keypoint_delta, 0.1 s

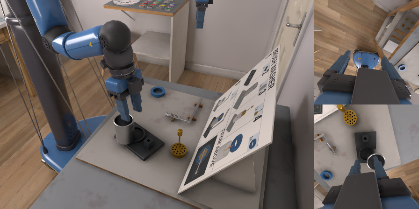R -76 447 525, 11 99 -8, -60 0 -80, 41. L 187 366 1049, 0 100 0, -11 0 -99, 94. Base. Camera 567, 0 62 78, 100 0 0

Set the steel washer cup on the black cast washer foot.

R496488497523501533475501469 L500500500 B500500500
